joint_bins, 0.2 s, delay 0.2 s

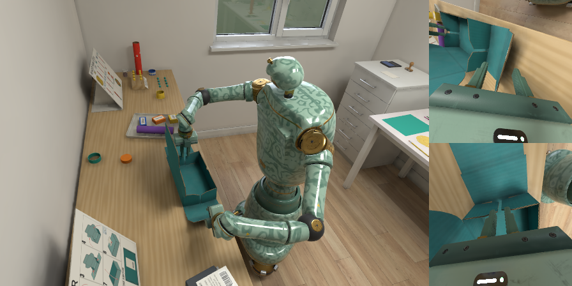R joints 87 28 -74 93 118 -122 14, 536 -123 80, 1 0 -100, -100 0 -1, 18. L joints 56 53 -39 86 136 -101 52, 532 264 73, 0 -70 -71, -2 71 -70, 53. Torso joints 241. Base. Camera 792 873 972, -30 -72 -62, -94 33 6

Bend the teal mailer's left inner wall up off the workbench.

128 128 128 128 128 128 128 46 125 126 132 128 126 126 130 1 128 128 128 128
